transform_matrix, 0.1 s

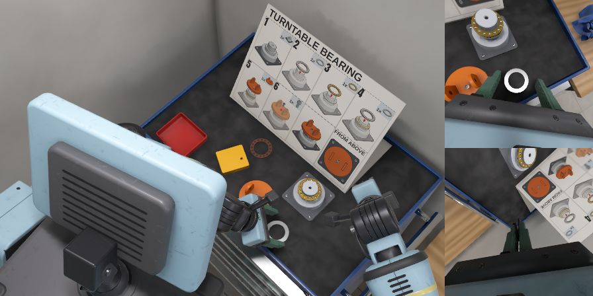R 478 -316 196, 57 10 -82, 46 78 41, 5. L 357 -144 43, 36 -44 -82, -77 -64 0, 73. Base. Camera -36 -322 1332, 35 28 -89, 53 -85 -6
right matrix: -0.683 0.463 0.565 0.478 0.612 0.785 0.096 -0.316 -0.399 0.412 -0.819 0.196; gripper: 0.005
left matrix: 0.531 -0.765 0.364 0.357 -0.629 -0.644 -0.436 -0.144 0.568 0.002 -0.823 0.043; gripper: 0.073
base: 0.000 0.000 0.000

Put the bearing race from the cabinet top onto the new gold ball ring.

right matrix: -0.683 0.463 0.564 0.478 0.612 0.785 0.097 -0.316 -0.398 0.412 -0.820 0.196; gripper: 0.000
left matrix: 0.531 -0.765 0.363 0.361 -0.630 -0.643 -0.435 -0.147 0.567 0.002 -0.824 0.023; gripper: 0.078
